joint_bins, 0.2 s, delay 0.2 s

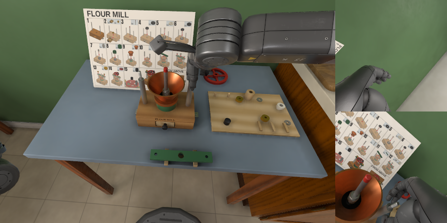R joints 117 27 -99 112 -113 80 -91, 503 -42 970, 5 2 -100, 100 -1 5, 28, tips 15 26 125, 23 69 126, 7 69 125, -10 41 64, -22 39 58. L joints -36 50 26 133 -103 -57 -41, 309 441 1122, 0 0 100, -97 -26 0, 96, tips 15 11 123, 21 -104 125, 4 -105 125, -12 -105 122, -28 -103 103. Torso joints 213. Base. Head 4 45. Camera 132 7 1292, 62 4 -79, 6 -100 -1

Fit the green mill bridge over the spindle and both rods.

133 140 131 134 134 129 120 81 128 126 128 128 129 128 128 130 128 128 127 129 128 128 128 128 128 128 128 128 128 128 255 128 128 128 128 128 128 128 128 128 128 128 128 128 128 128 128 128 128 128 128 128
